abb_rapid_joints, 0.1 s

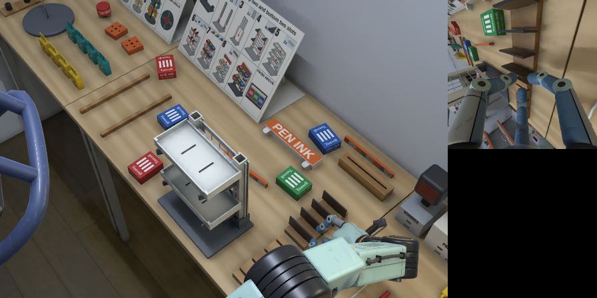R joints 8 54 70 51 67 85, 611 96 924, 1 71 -70, -51 -60 -62, 21, tips 0 -18 147, 16 9 146, -16 9 147. Torso joints 298. Base. Camera 45 -247 2062, 39 48 -79, 77 -64 -1
MoveAbsJ [7.5,54.4,69.8,51.1,67.5,84.7], vmax, fine, tool0;
g_MoveTo 21.0;
Set_thumb [0.0,-18.4,146.7];
Set_index [15.8,9.4,146.5];
Set_middle [-16.4,9.1,146.9];
Set_torso [297.8];
Set_base [0.0,0.0,0.0];

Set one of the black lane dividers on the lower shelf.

MoveAbsJ [6.2,55.2,70.2,51.3,65.5,84.6], vmax, fine, tool0;
g_MoveTo 21.3;
Set_thumb [0.0,-18.3,146.7];
Set_index [16.6,9.3,146.4];
Set_middle [-17.1,9.6,146.9];
